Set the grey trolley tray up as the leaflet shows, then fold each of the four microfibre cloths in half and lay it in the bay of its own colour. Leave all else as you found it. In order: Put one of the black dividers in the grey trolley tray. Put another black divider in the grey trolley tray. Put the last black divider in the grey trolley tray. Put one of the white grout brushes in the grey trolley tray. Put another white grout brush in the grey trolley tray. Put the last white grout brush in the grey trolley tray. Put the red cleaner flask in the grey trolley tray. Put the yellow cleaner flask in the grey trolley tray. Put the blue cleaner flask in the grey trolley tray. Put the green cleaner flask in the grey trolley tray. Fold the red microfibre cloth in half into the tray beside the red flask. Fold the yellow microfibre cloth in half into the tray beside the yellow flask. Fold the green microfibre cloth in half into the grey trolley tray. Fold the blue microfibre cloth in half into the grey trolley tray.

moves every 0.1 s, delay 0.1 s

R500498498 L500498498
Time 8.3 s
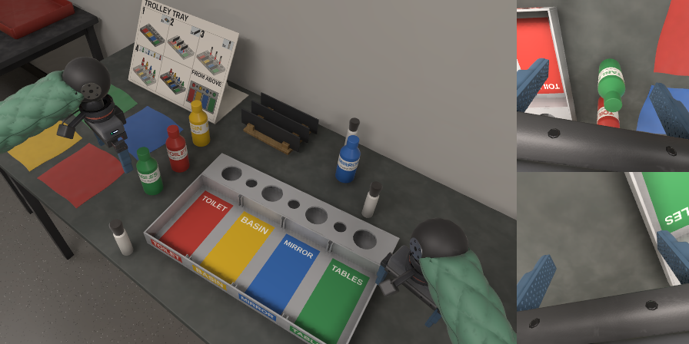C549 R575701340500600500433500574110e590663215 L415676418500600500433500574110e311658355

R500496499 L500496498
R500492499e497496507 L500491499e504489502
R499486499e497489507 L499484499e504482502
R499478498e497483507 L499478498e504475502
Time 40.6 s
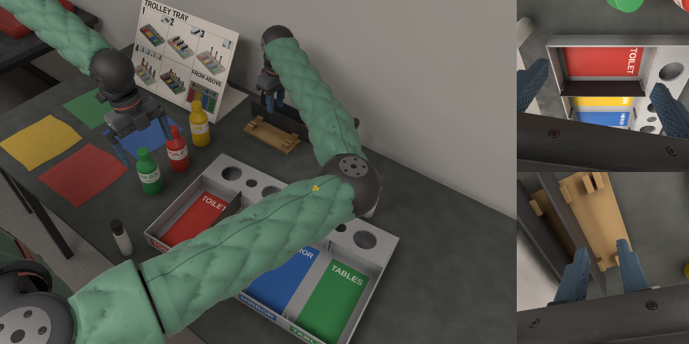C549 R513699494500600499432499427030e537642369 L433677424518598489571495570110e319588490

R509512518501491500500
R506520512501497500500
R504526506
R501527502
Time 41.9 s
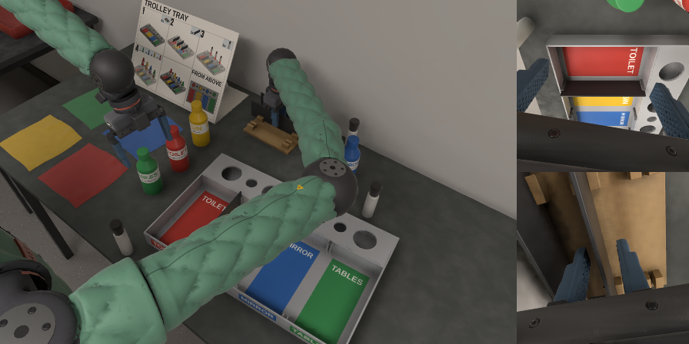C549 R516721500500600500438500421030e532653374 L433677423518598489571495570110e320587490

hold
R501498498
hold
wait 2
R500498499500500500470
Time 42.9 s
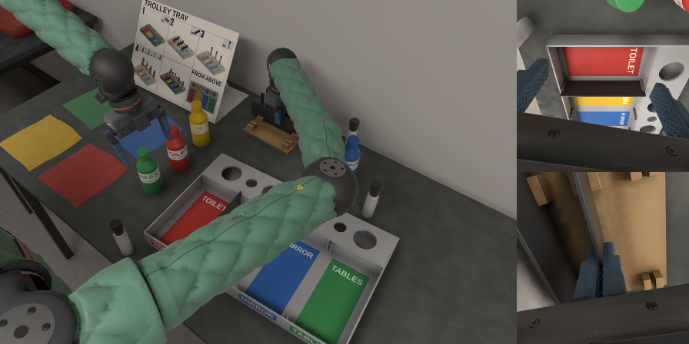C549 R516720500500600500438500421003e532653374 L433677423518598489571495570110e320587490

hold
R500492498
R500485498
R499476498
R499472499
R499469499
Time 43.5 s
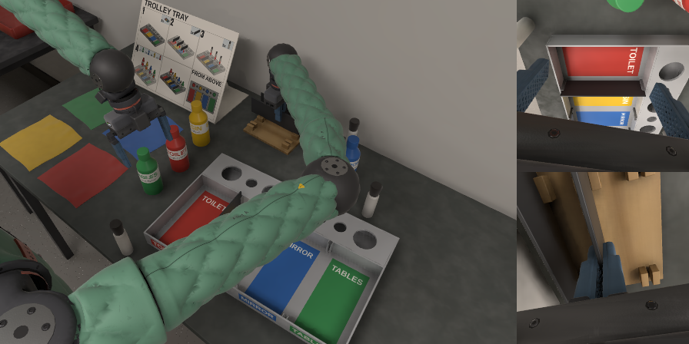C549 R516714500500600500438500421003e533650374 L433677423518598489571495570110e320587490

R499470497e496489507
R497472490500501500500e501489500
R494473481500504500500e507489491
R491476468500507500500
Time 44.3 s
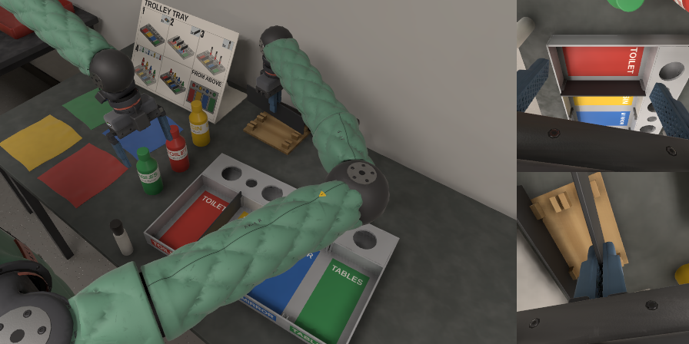C549 R510694481501600501428501430003e545641357 L433677423518598489571495570110e319588490

R491491456499511501500e515500471
R493494459500514501500
R495498460500517500500
R497499458499518500500
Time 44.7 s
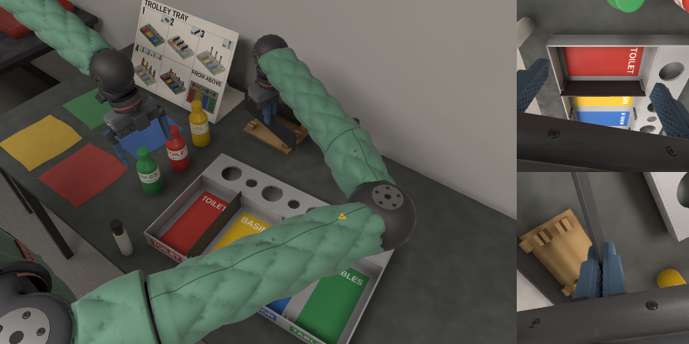C549 R506691464500600501417501444003e551640343 L433677423518598489571495570110e319588490

R497501455499518500500
R497501454500518501500
R496502453500519501500e511503465
R496502451500519500500
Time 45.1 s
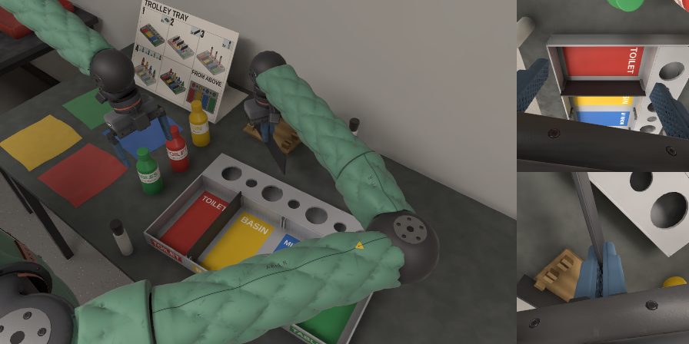C549 R505692446500600501405500468003e557641328 L434677423518598489571495570110e320588490

R496501452499518500500
R497502453499518501500
R496502453499518501500
R496502453500518500500
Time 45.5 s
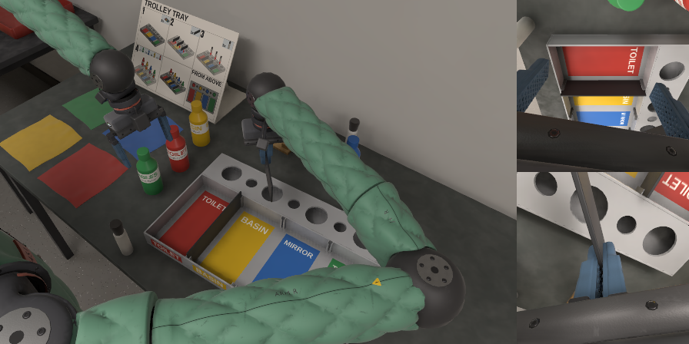C549 R504693426500600500400500494003e560642311 L434677423518598489571495570110e320587490

R496501453500518500500e504500463
R496501454500518500500
R496501453499518500500
R496501454499518500500
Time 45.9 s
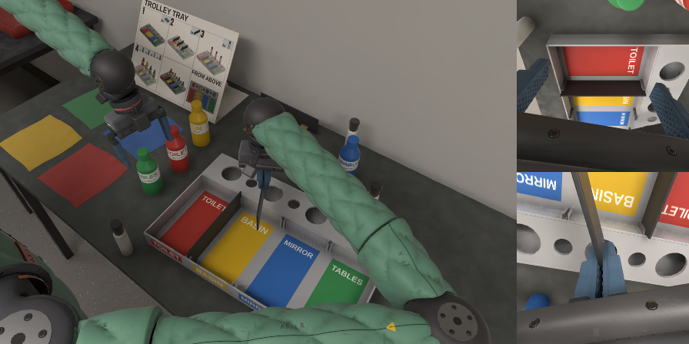C549 R503695406501600501402500520003e562642293 L434677423518598489571495570110e319588490

R496502454500519501500
R496502458500518501500
R497502464499517500500
R497504474499512500500e498499478
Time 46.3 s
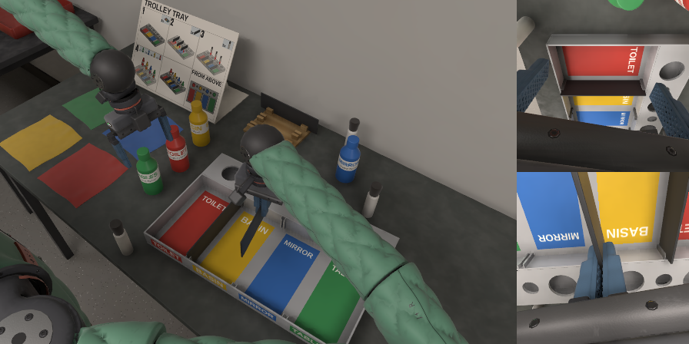C549 R501696388500600500411500546003e561643276 L434677423518598489571495570110e319588490

R497507482500507500500
R498511487
R498515490
R499517495
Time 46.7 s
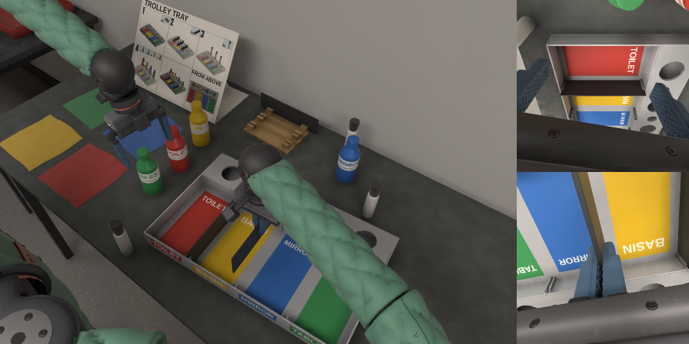C549 R501700380500600500416500554003e560644269 L434677423517598489571495570110e320588490

R499518499
R499516500
R498511500
R498504500
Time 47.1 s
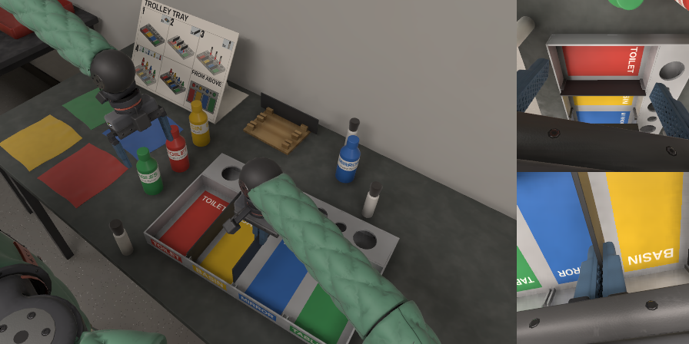C549 R501708380500600500416500554003e560647269 L434677423517598489571495570110e320588490

hold
hold
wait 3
R498499501
hold
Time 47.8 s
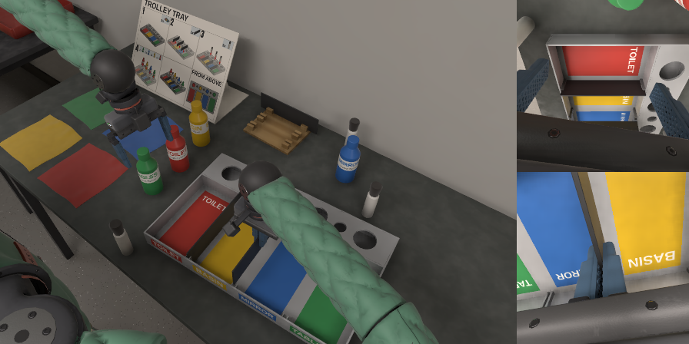C549 R501709380500600500416500554003e560647269 L434677423517598489571495570110e320588490

hold
hold
R499500500
R499502500
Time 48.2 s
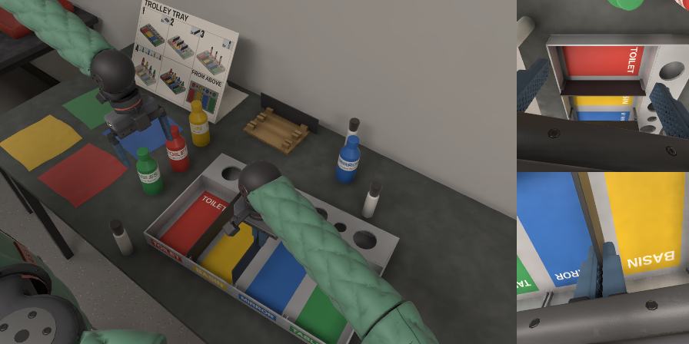C549 R501709380500600500416500554003e560647269 L434677423517598489571495570110e320588490

R498504500
R498506500
R499507500
R499508500
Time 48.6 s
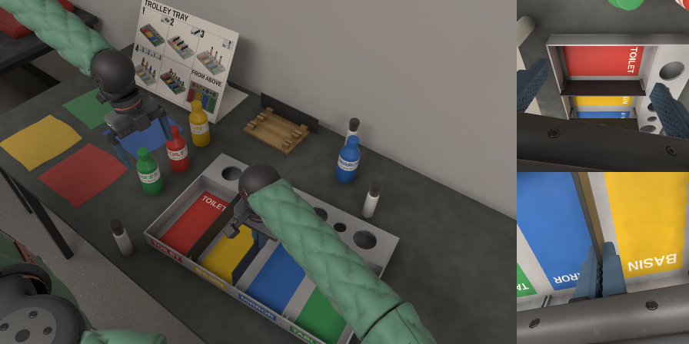C549 R501712380500600500416500554003e560649269 L434677423517598489571495570110e320588490

R498510499
R498512499
R499512500
R499512500
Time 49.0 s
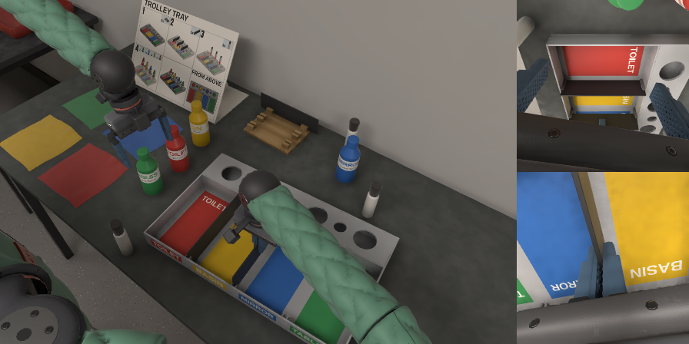C549 R501717380500600500416500554003e560651269 L434677423517598489571495570110e320588490

R499510500e500503505
R498508500e500502506
R499506500
R498505499
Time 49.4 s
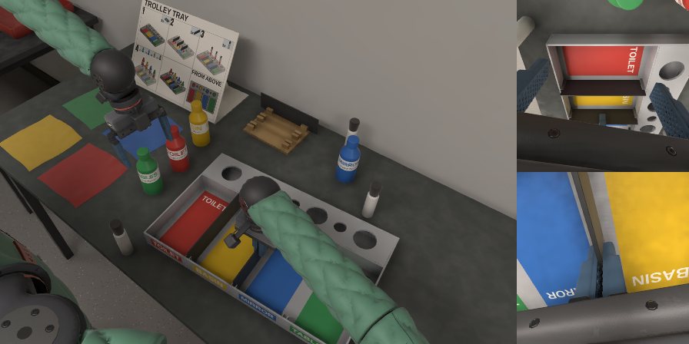C549 R501722380500600500416500554003e560652270 L434677423517598489571495570110e320588490

R499503499
R499505500
R499506500
R499507500
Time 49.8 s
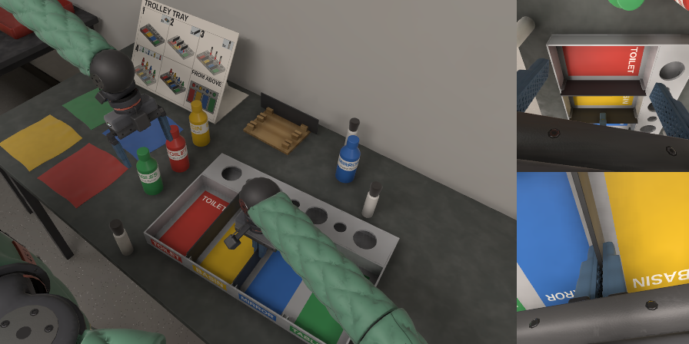C549 R501722380500600500416500554003e560652270 L434677423518598489571495570110e320588490

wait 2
R499505499
R499503499
R499501499
R499499499
